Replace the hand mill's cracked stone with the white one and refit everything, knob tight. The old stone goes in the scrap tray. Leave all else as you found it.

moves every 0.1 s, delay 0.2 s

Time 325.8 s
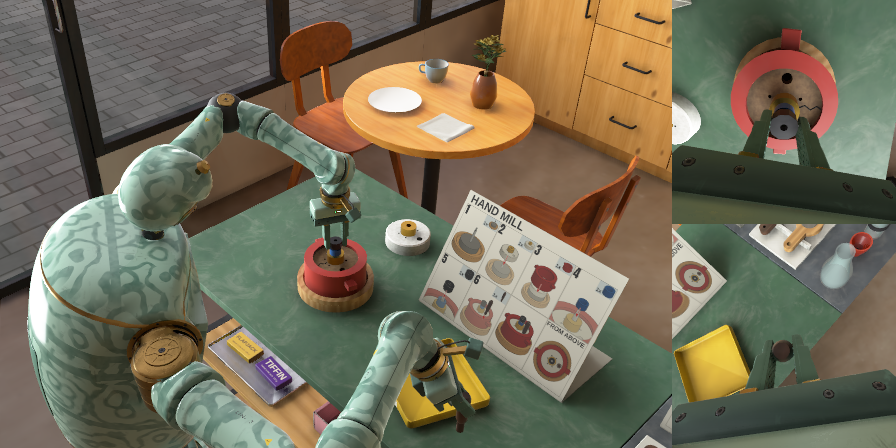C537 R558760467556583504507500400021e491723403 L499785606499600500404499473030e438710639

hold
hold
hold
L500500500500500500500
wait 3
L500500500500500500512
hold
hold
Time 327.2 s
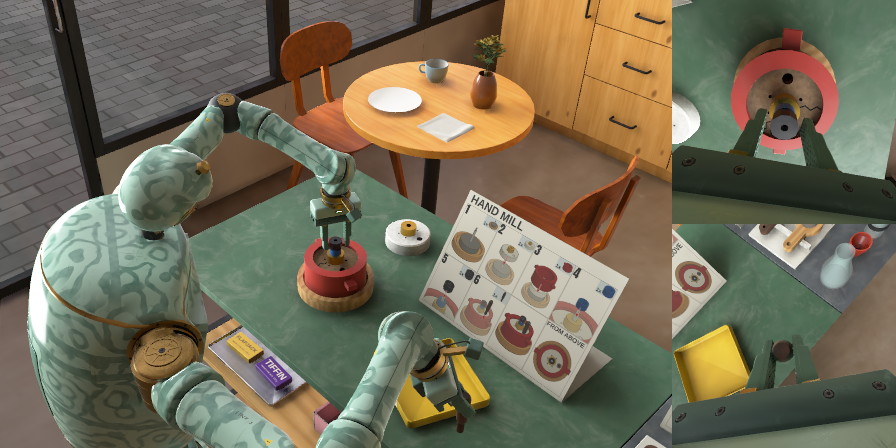C537 R558760467556583504507500400021e491723403 L500785606500600500402500482042e437710639

L500499500501557500500
L499499500501558500500
L499499500501558500500
L499500500501559501500
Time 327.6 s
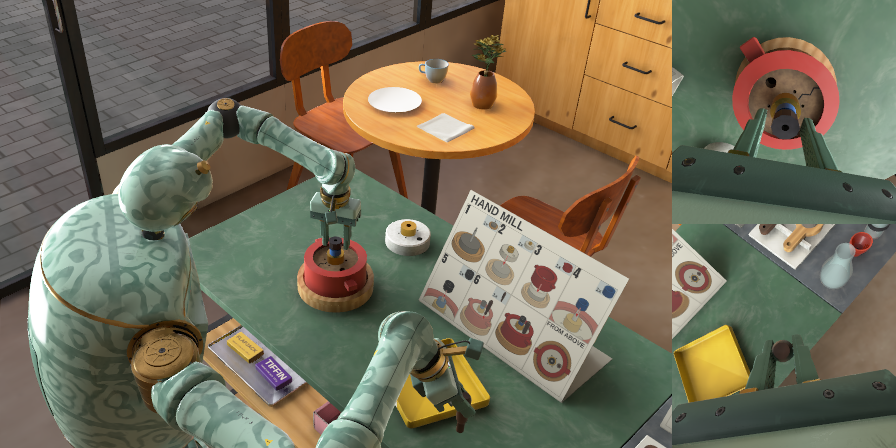C537 R558760467556583504507500400021e491723403 L500784606500600500416500554042e437715640

L499500500501559501500
L500500500501558500500
L500500500501558500500
L499499500501559501500
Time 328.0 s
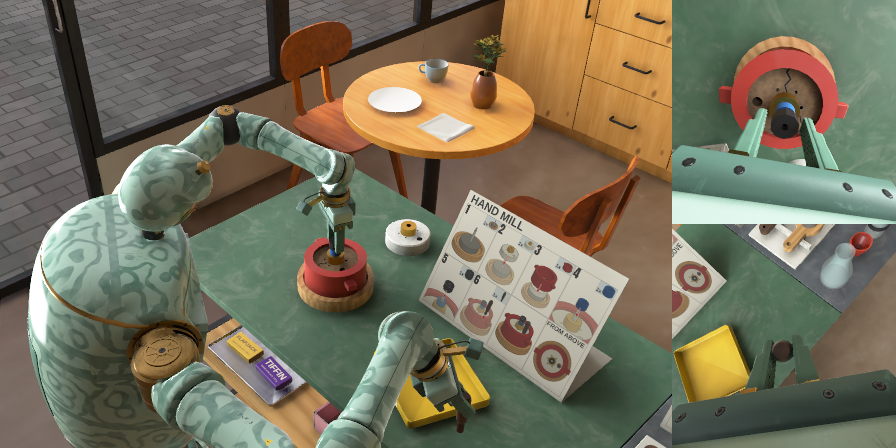C537 R558760467556583504507500400021e491723403 L500784606500600500501500600042e437721641

L499499500501559501500
L499500500501558500500
L499500500501558500500
L499500500501558500500
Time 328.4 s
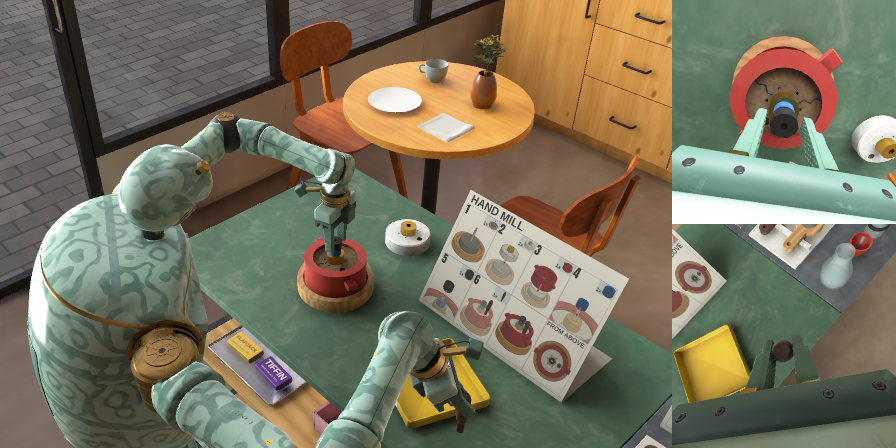C537 R558760467556583504507500400021e491723403 L500784606500600500579500562042e436726642

L500500500501559500500
L500500500501559501500
L500500500501558501500e501507499
L499500500501558500500
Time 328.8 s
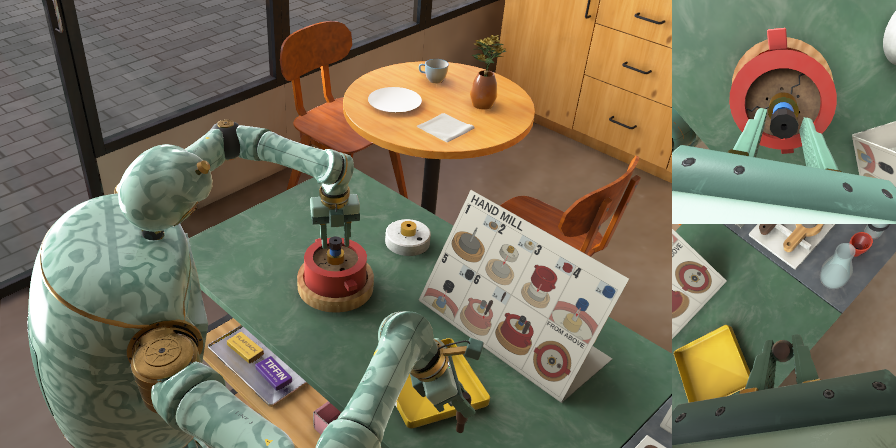C537 R558760467556583504507500400021e491723403 L500785606500600500597500476042e437731641

L499499500501558500500
L499499500501559500500
L500500500501559500500
L500500500501558500500
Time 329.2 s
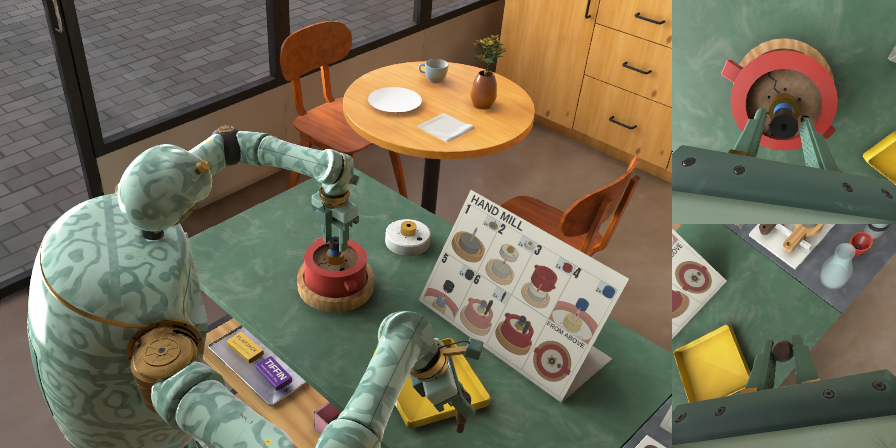C537 R558760467556583504507500400021e491723403 L500784606500600500542500409042e436735641

L499500500501558501500
L499500500500559501500
L499500500500559501500
L499500499501559500500
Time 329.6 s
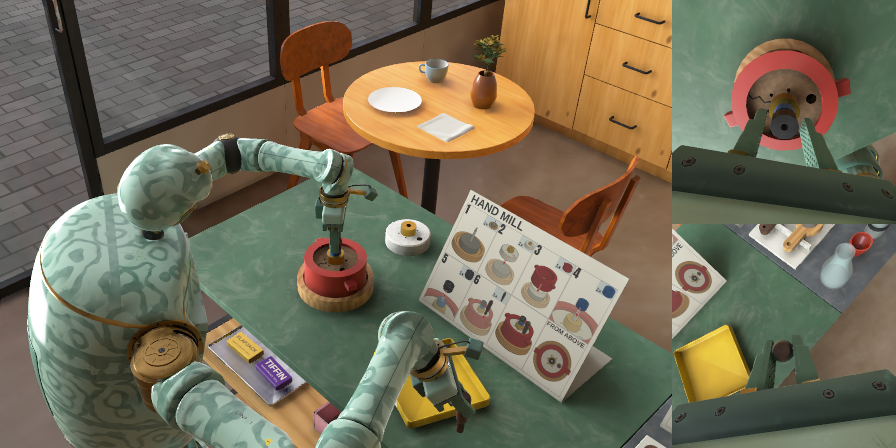C537 R558760467556583504507500400021e491723403 L500784606500600500455500411042e437740640

L500499499501558500500
L500499500501552501500
L499500500500531500500
L499500500500510500500
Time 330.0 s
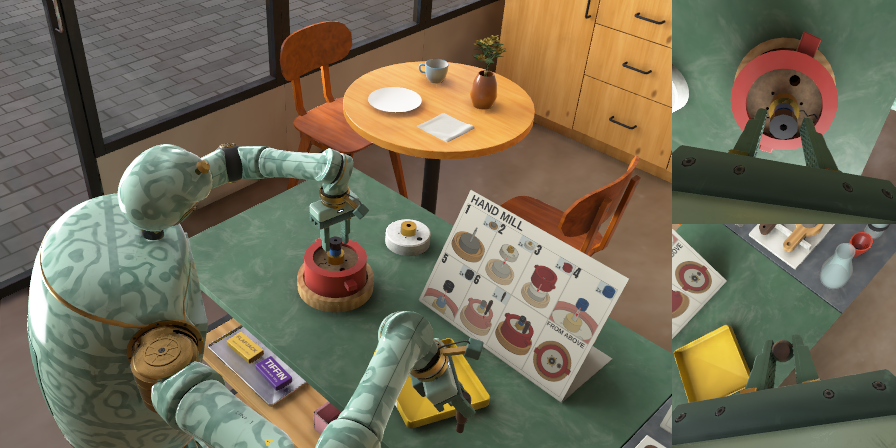C537 R558760467556583504507500400021e491723403 L500784606500600500406500465042e437745639

L499500500500501500500
hold
hold
L500499500500500500460
L500499500500500500460
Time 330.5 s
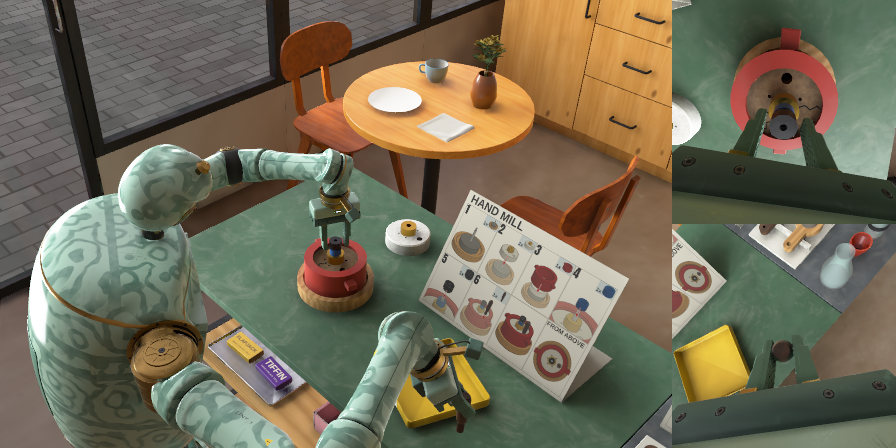C537 R558760467556583504507500400021e491723403 L500785606500600500404500474042e437746639

L499499500500500500469
hold
L499499500500494500500
L499499500500472500500
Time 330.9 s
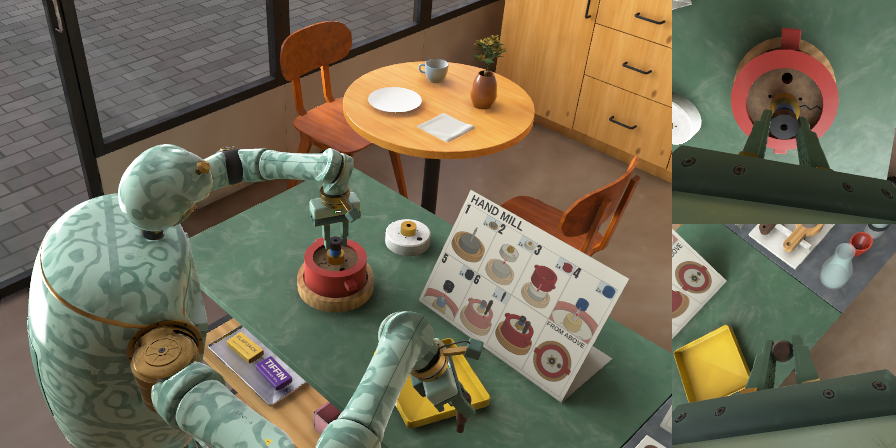C537 R558760467556583504507500400021e491723403 L500784606500600500404500474030e437746639

L499499500500451500500
L499499500499443499500
L500499500499442499500
L500499500499441499500
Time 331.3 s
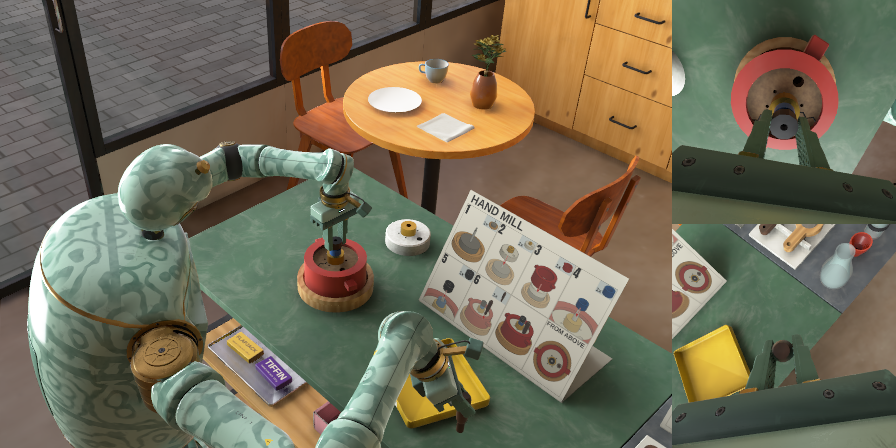C537 R558760467556583504507500400021e491723403 L500784606500600500446500416030e437742640

L500499500499441499500
L500499500499441500500
L500499500499441499500
L500499500499442499500
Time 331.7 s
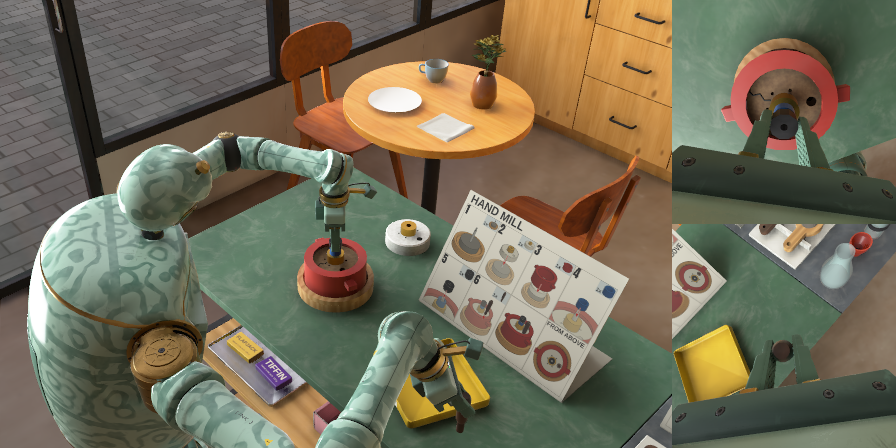C537 R558760467556583504507500400021e491723403 L500785606500600500522500402030e437736641

L500499500499442499500
L500499500499441499500
L500499500499441499500
L500499500499441498500
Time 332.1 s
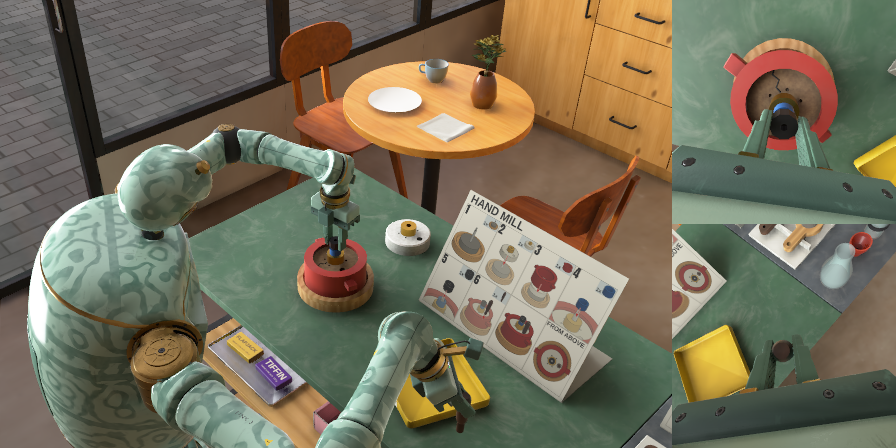C537 R558760467556583504507500400021e491723403 L500785606499600501590501456030e437731641

L500499500499442498500
L500499501499442498500
L499499501499442498500
L499499500500441499500
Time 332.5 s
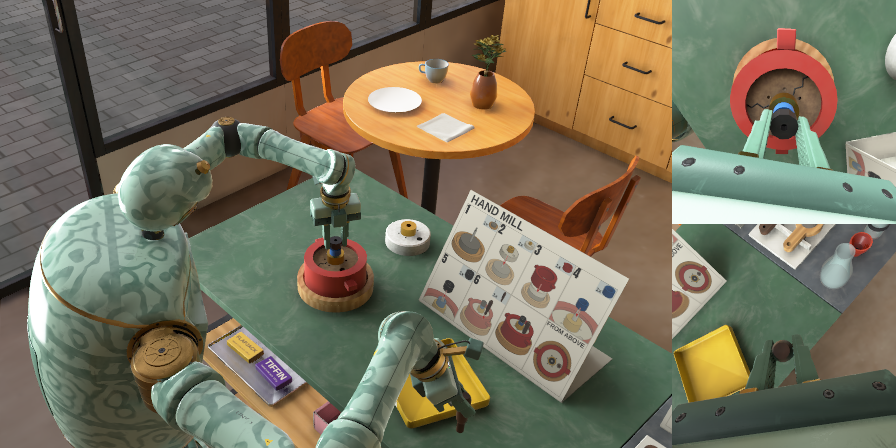C537 R558760467556583504507500400021e491723403 L500785606499600500590501543030e437726641

L499499500500442499500
L499499500500442499500
L499499500500442499500
L499499500499442499500
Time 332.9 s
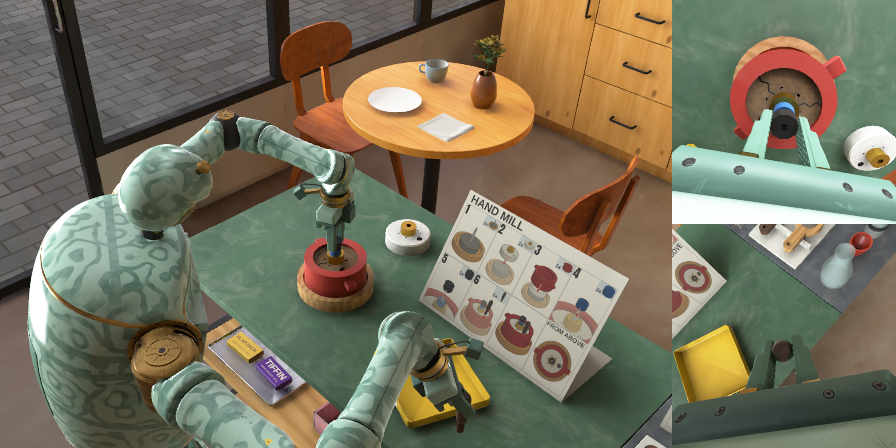C537 R558760467556583504507500400021e491723403 L500785606499600500523500597030e437722641

L499499500499441499500
L499499500499441499500
L499499500499441499500
L500499500499442499500
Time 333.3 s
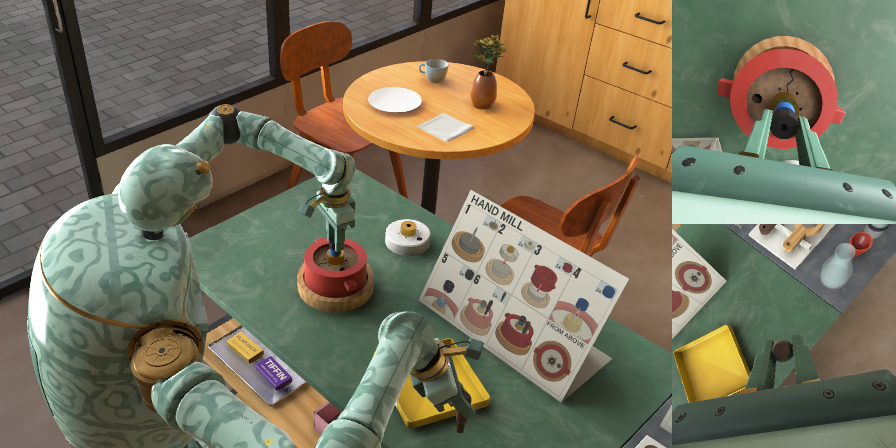C537 R558760467556583504507500400021e491723403 L500785606499600500430499571030e437717641

L500499499499442498500e499486498
L500499499499442498500
L500499499499447498500
L500499499499469498500
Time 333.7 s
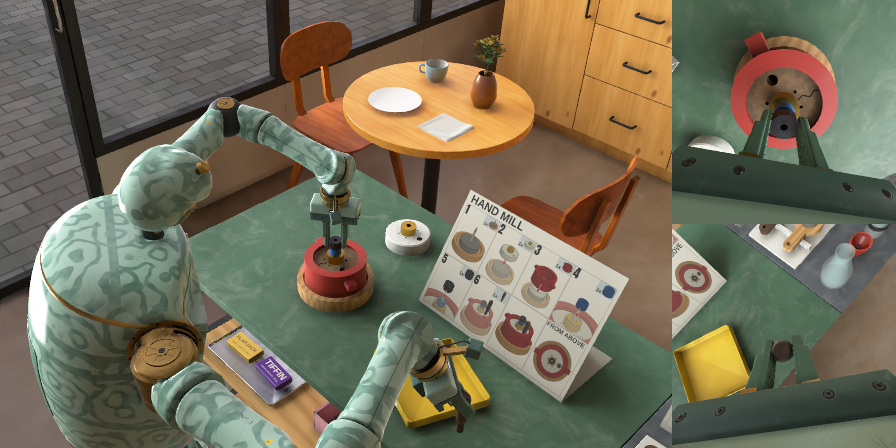C537 R558760467556583504507500400021e491723403 L499785606499600500400499491030e438712639

L500499500499490498500
hold
hold
L500499499500501499512
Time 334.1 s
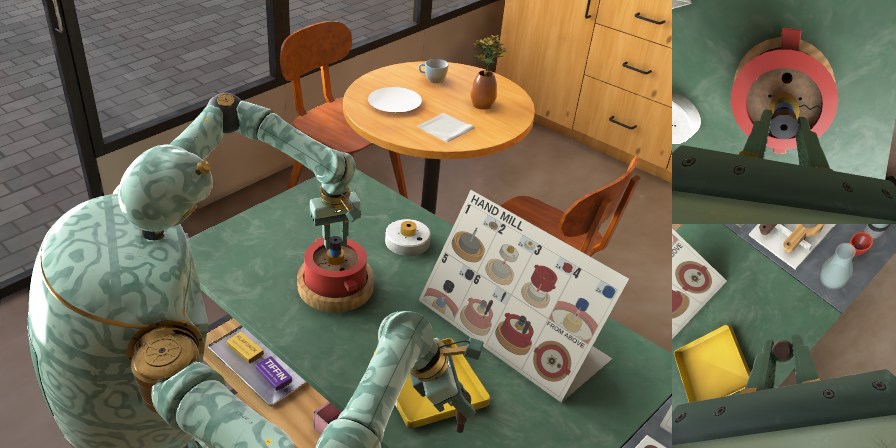C537 R558760467556583504507500400021e491723403 L499785606499600500404499473030e437710639

hold
hold
L500499500500500499500
L499499501500505499500
L499499500501527500500
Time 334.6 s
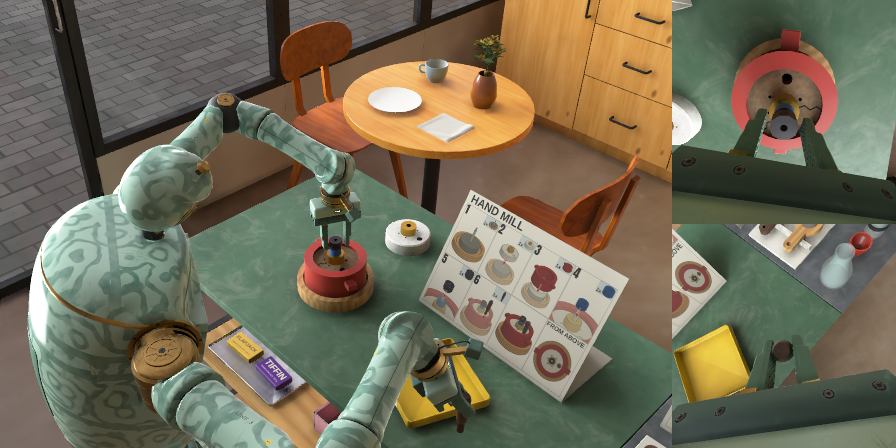C537 R558760467556583504507500400021e491723403 L500784606500600500404499474042e437710639

L499500500501549500500
L500500500501557500500
L500500500501558501500
L499500500501558501500
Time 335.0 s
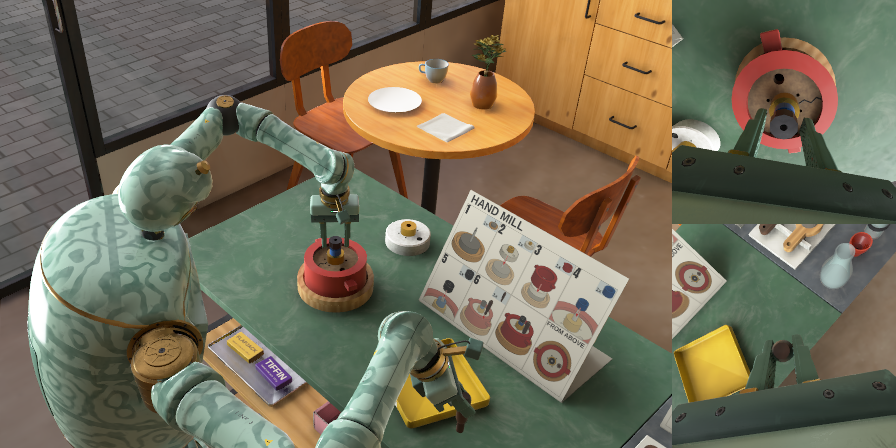C537 R558760467556583504507500400021e491723403 L500784606500600500403500524042e437714640

L499500500501559500500
L499500500501559500500
L499499500501558501500
L500499500501558501500
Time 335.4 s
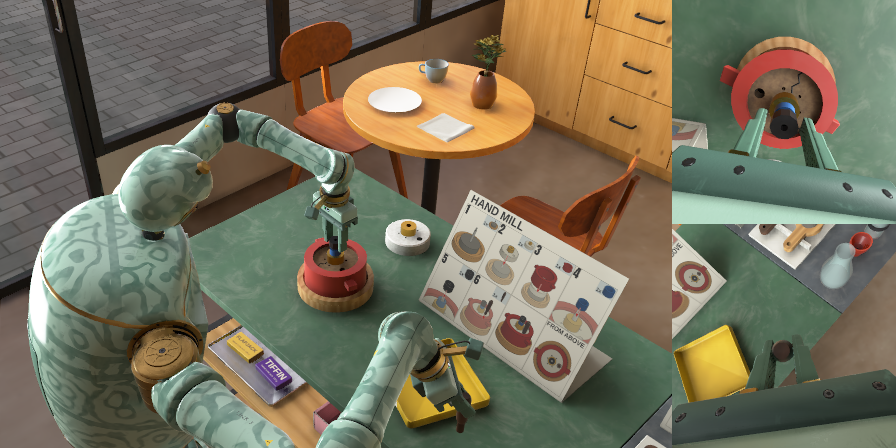C537 R558760467556583504507500400021e491723403 L500784606500600500468500595042e436720641

L500500500501558500500
L499500500501558500500
L499500500501558500500
L500500500501559501500e500507500
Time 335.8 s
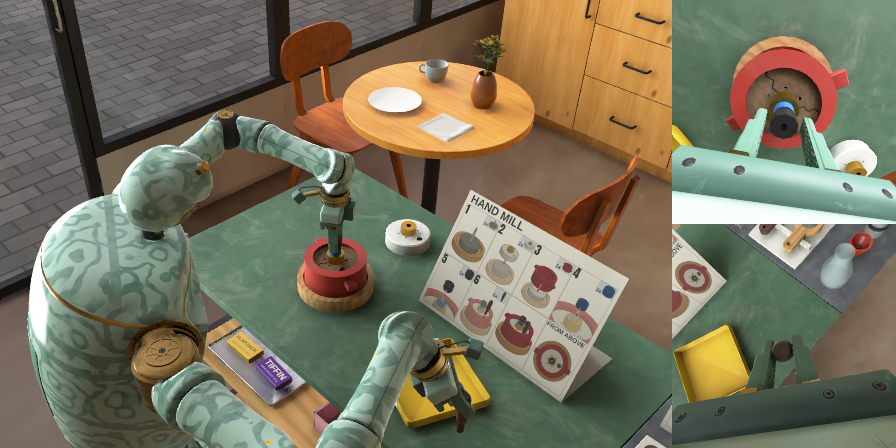C537 R558760467556583504507500400021e491723403 L500784606500600500554500584042e436725642

L500500500501558501500
L499499500501558500500
L499500500501559500500
L499500500501559500500
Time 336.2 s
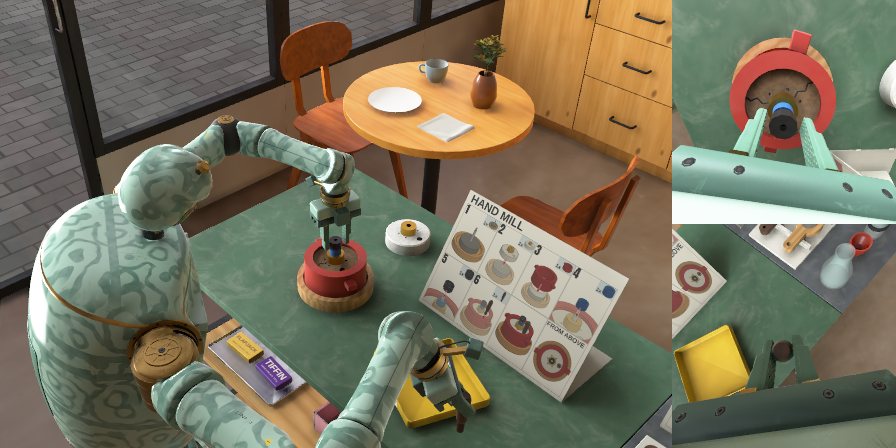C537 R558760467556583504507500400021e491723403 L500784606500600500598500521042e436728642

L500500500501558500500
L500499500501558500500
L499499500501559501500
L499500499501559501500
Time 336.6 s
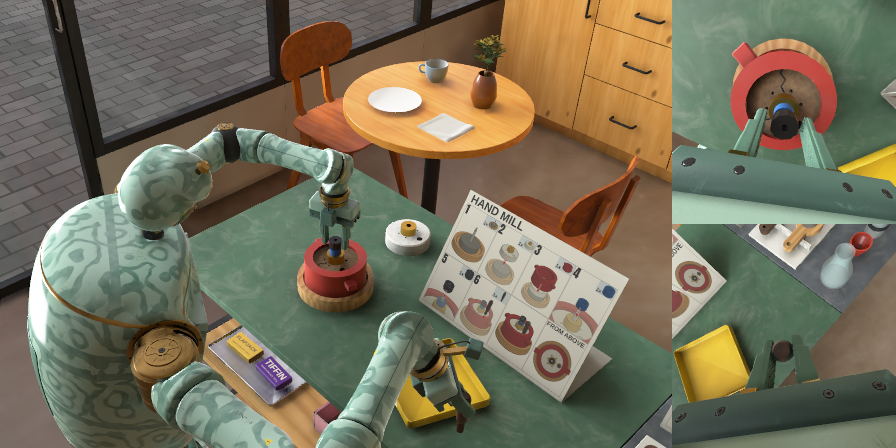C537 R558760467556583504507500400021e491723403 L500784606500600500570500429042e436734641

L500500499501558500500
L500500500500558500500
L499500500500558501500
L499500500501558500500
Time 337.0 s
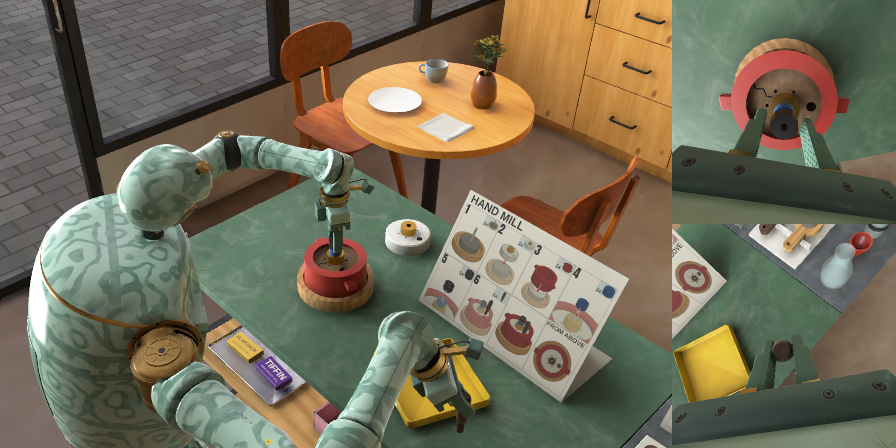C537 R558760467556583504507500400021e491723403 L500784606500600500487500401042e437739641

L499499500501558500500
L499499500501559501500
L500500500501553501500
L500500499500531500500
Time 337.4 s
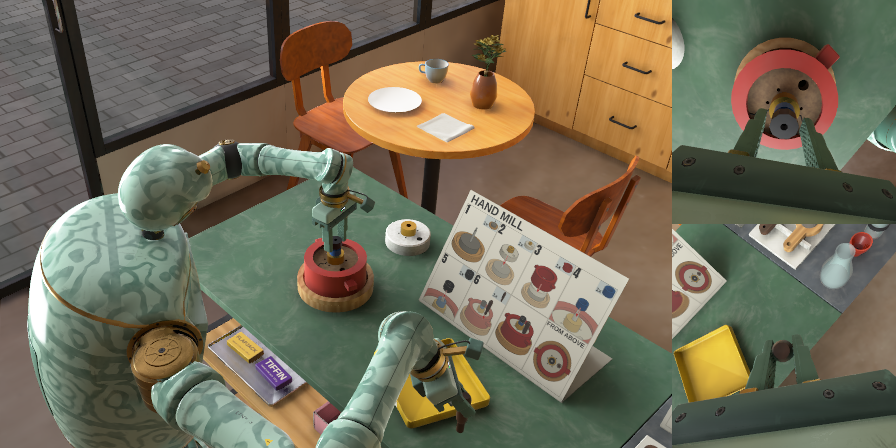C537 R558760467556583504507500400021e491723403 L500784606500600500415500448042e437744639

L499500499500510500500
L499500500
hold
L500499500500500500460
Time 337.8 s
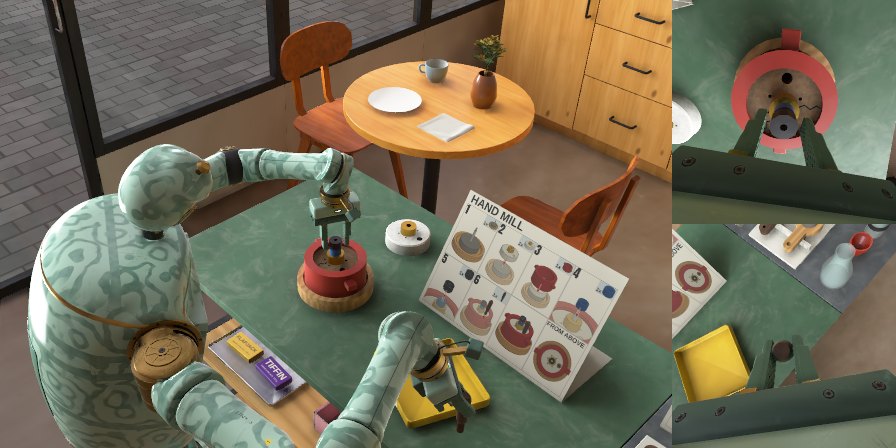C537 R558760467556583504507500400021e491723403 L500784606500600500404500474042e437746638

L500499500500500500460
L499499500500500500469
hold
L499499500500494500500
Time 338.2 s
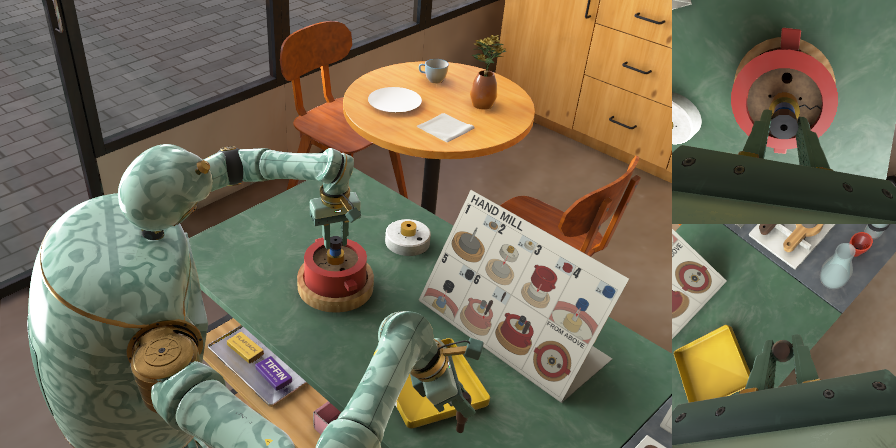C537 R558760467556583504507500400021e491723403 L500784606500600500404500474030e437746638

L499499500500473499500
L499499500499452499500
L499499500499444499500
L499499500499442499500
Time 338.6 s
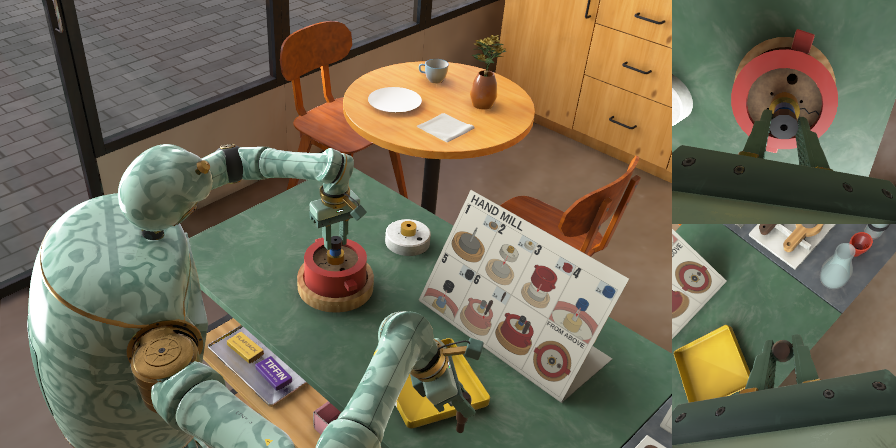C537 R558760467556583504507500400021e491723403 L500784606500600500421500439030e437743639

L500499500499442499500
L500499500499442499500
L500499500500443499500
L500499500499443499500
